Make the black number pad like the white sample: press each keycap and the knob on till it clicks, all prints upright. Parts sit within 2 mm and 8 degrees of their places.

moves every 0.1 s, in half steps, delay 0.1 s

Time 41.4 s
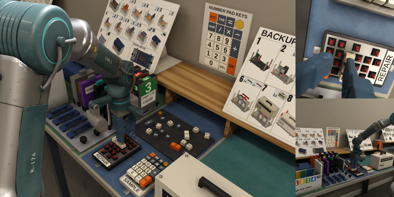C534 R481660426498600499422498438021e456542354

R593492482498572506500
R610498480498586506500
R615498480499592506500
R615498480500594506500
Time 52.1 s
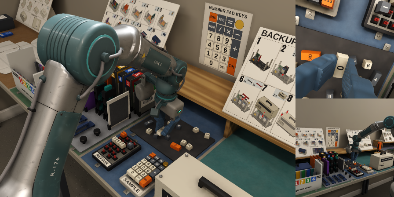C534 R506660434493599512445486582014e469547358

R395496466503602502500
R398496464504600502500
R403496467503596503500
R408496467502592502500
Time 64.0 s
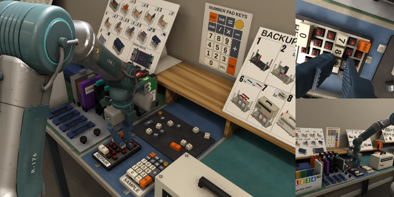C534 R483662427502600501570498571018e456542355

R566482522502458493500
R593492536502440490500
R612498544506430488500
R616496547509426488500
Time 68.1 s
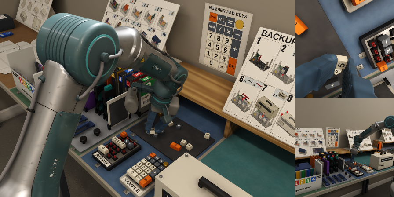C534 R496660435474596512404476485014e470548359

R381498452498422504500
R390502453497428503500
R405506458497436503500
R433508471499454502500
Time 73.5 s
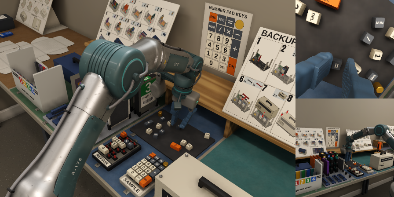C534 R526666454490599507416488553021e484568376

R500524496
R500522496
R501514497
R502504496500500500487
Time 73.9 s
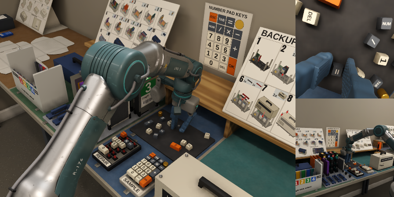C534 R526671454490599507416488553021e485569377

hold
hold
hold
hold
hold
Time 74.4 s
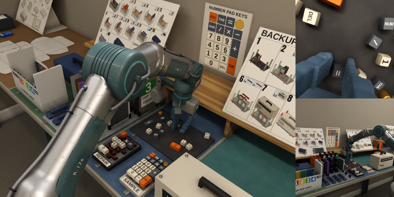C534 R527671454490599507416488553021e485569377

hold
hold
R499492498
R499466498
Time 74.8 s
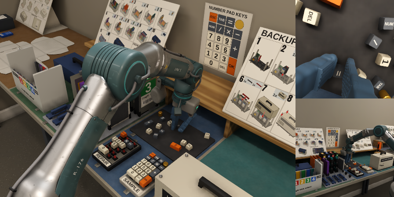C534 R527671454490599507416488553014e485569377

R499440498
R490436492500512500500
R478452488501528502500
R457474479501554502500
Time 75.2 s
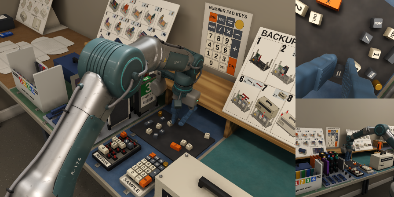C534 R525661453490599507419488558014e482564373

R440488471501574502500
R429496463503588503500
R425496463503594502500
R425496462504596502500
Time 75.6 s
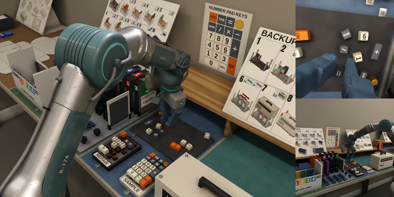C534 R513660447495599513461486591014e472552365

R424496462504596501500
R425496460504596501500
R425496461504596500500
R430502464502590500500
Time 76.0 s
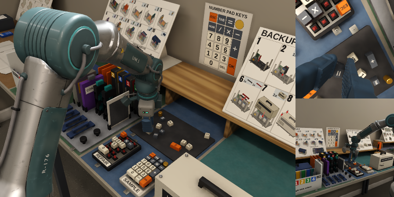C534 R498660440505599516527483595014e460544356

R439508467503578501500
R458512475501554502500
R476510485501532502500
R492504494500514500500
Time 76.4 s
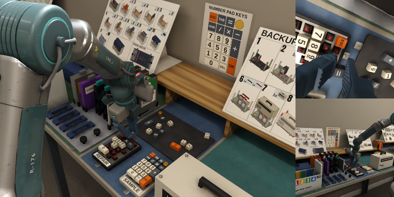C534 R487662434512598513568482572014e455542354

hold
R500498497
hold
hold
R499500496499500501500
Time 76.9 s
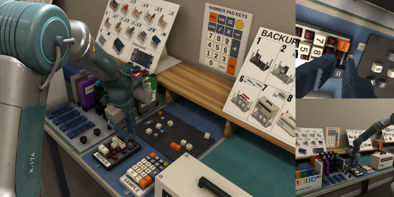C534 R487663434513598512570482569014e455542355

R497502497
R497508497499500501500
R499510496
R500508497
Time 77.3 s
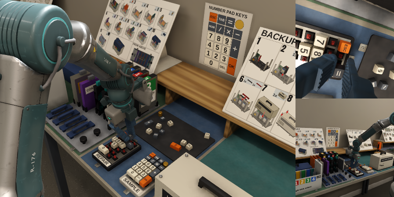C534 R486664434512599511570484569014e455542356

R500502497500500500510
R500498497500500500504
hold
R497504494
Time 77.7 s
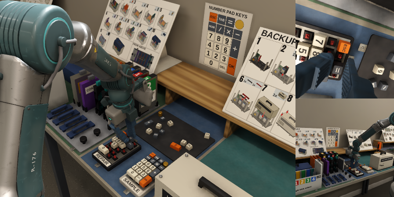C534 R486664434512599511570484569020e455542356

hold
hold
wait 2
R500494497493500507500
R499486496487500516500
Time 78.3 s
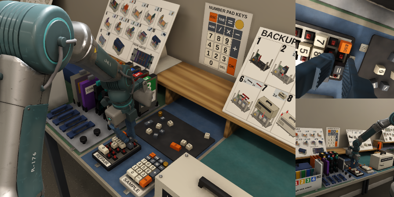C534 R486664433512599511570484569018e456543357

R493486490486500517500
R486492483490500513500
R487502484494500506500
R494508492
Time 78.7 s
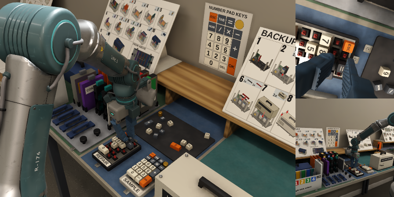C534 R484663432501600502571498570018e457544358

R500516497
R500524497
R500524497
hold
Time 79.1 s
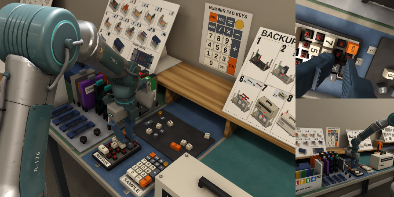C534 R484664431502600502571497570018e457544359

hold
R500504497
R501488499499498501503
R511476508500490500500
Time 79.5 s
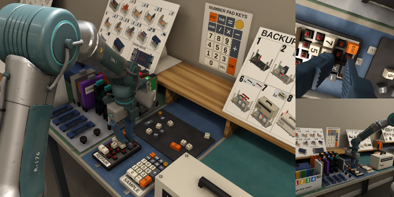C534 R484663432501600501571498571018e457544358

R525470520503476500500
R549480537504452499500
R571492552505430496500
R583498564507418495500
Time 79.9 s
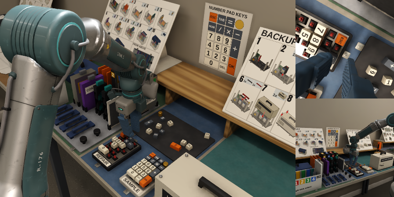C534 R493660439502600503546496589021e461547362

R586498568507414496500
R588496568508412499500
R586500567508412499500
R580510563508418500500
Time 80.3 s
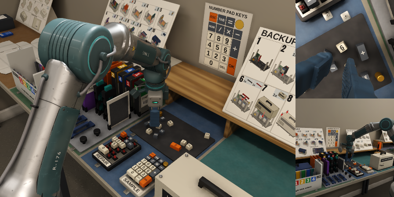C534 R511660453498600508486491599021e472557371

R569522555506428501500
R549528538504450501500
R526526520504472500500
R509514505503488499500
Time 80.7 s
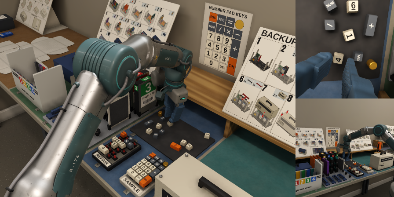C534 R522665463493599510450488586021e481569379

R501504498
hold
hold
R501506498
R501516498
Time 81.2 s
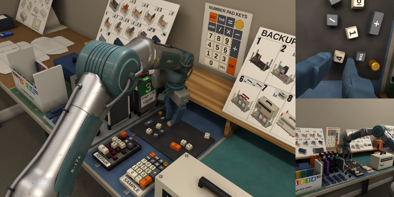C534 R522666463493599510449488585021e481570380

R499524497
R499522497
R499512495
R501504494501500498487
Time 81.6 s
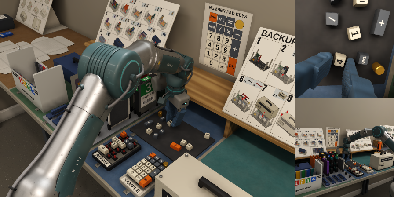C534 R522671463493599510449488585021e482572381

hold
hold
hold
R499492497
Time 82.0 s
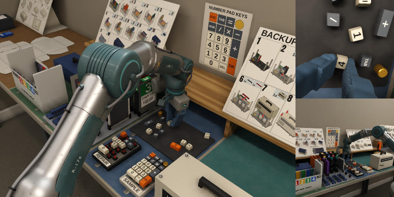C534 R523671462494599510449488585014e482571380

R499466497
R498440496502498501500
R485436491502486501500
R469452478500472500500
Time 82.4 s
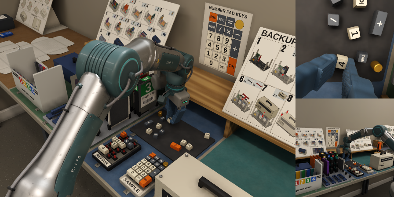C534 R522664462494599511448487584014e480567378

R440474463500448500500
R415488447500426503500
R400496437500410503500
R395496436500406503500
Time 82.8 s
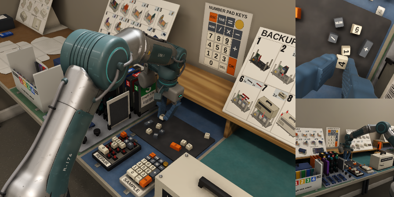C534 R509660454490599508418487556014e473557371

R394496433497404504500
R393498432497404503500
R393498433499404504500
R396498434498404504500
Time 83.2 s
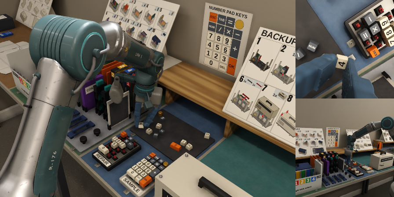C534 R487660441486599499401486492014e463549364

R403502437497410504500
R414508444497420503500
R440510460496446503500
R468510476497470500500
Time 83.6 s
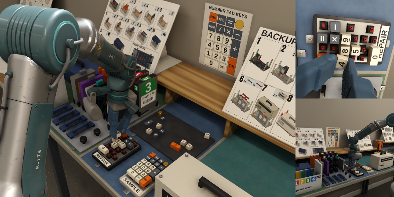C534 R468661429487599490424484437014e454545360

R488504489499488502500
hold
hold
hold
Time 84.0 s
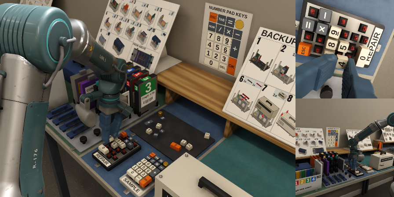C534 R466662427487598488429482431014e454545360

R503500497501500499500
R506504497503500497500
R506508497
R501510499
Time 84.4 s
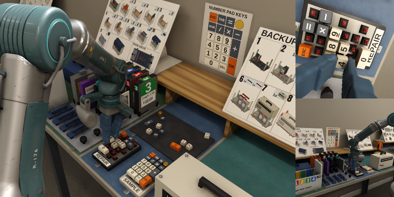C534 R467664427489599489429484431014e454545360

hold
R499502499501500499510
R500498497501500499504
hold
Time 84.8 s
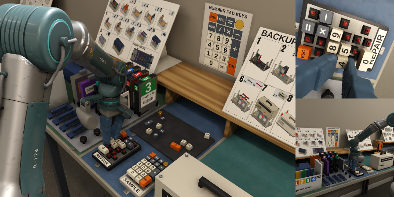C534 R467665427489599489429485431015e454545361

hold
hold
hold
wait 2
R499492499508500494500
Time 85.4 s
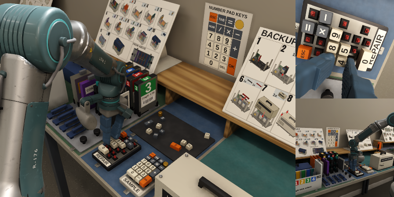C534 R467664427489599489429485431018e454545361

R500484500515500487500
R507484507515498484500
R514492511511500489500
R513502510506500494500
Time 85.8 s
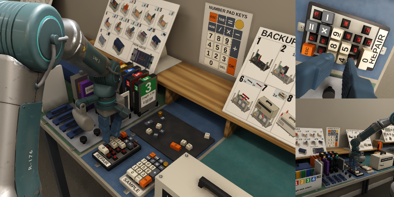C534 R467663428497600498429497430019e451542356

R507506501
R500516497
R499522496
R499524496
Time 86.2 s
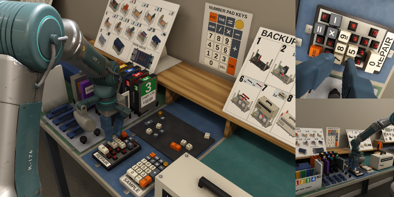C534 R469664429499600500428499430019e452542357

hold
hold
R500504497
R501486499499502501503
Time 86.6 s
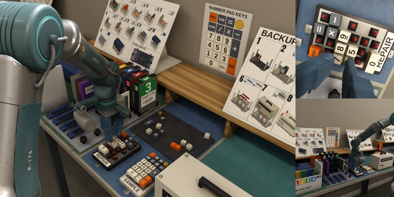C534 R469664429499600499428499430019e452543357

R513476501499512501500
R530472504500528503500
R560482512499552504500
R587490523498572506500
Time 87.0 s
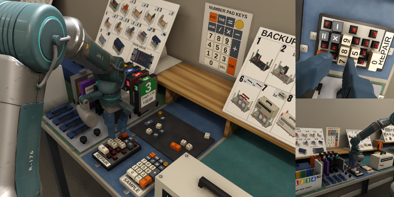C534 R475660431497600498416496445022e454543357

R603498529497586508500
R605500530498590508500
R598510528500586508500
R586522524501576506500
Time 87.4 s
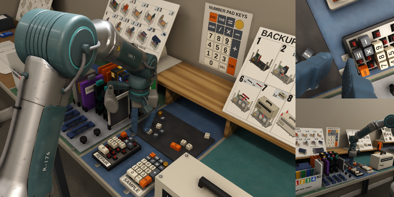C534 R496660438490599500401490504022e466550364

R561528516502552504500
R534526508502528502500
R513514503502512500500
hold
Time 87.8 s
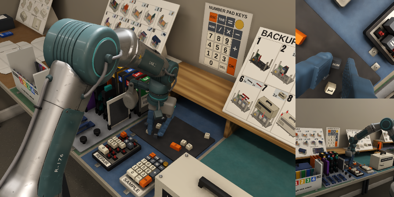C534 R505666441488599503405487530022e472554367

R499498498
hold
R499500498
R499508496
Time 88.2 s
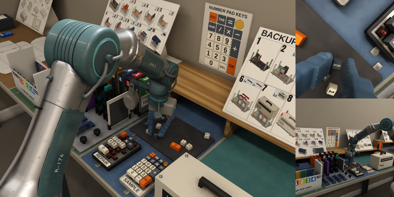C534 R505666441488599504405488530022e472554367

R499518496
R499522496
R499522496
R501514497
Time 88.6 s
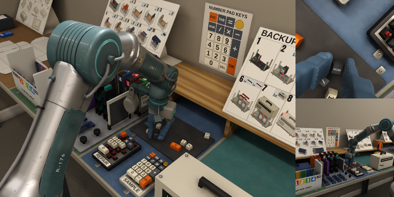C534 R505671440488599504405488530022e473556369

R501504497500500500487
hold
hold
hold
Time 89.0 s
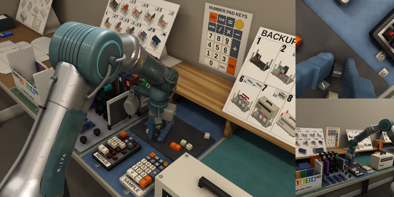C534 R505672440488599504405488530015e473556369

hold
hold
R501492497
R501466497
R499440498502496499500
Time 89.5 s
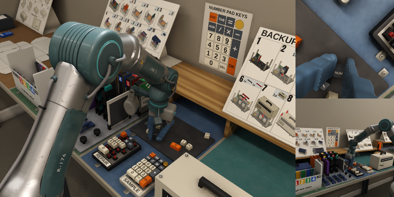C534 R505671440488599503405488530015e473555368

R494436495502486499500
R488454495500470500500
R480476493498444501500
R470490492498420500500
